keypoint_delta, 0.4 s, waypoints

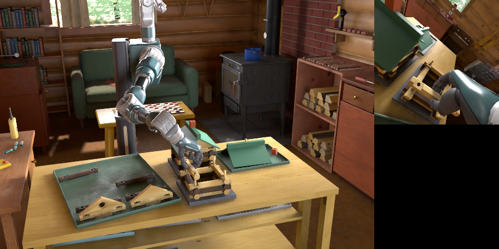R -1 689 1444, 0 100 0, 95 0 30, 17, tips 15 30 124, 24 62 125, 6 62 126, -10 43 56, -22 42 51. Base. Camera 810, -1 34 94, 100 2 0

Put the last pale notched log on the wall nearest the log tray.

R497532500514500505485500496t502517495i499492497m500492497r500500500l501499501 B500500500
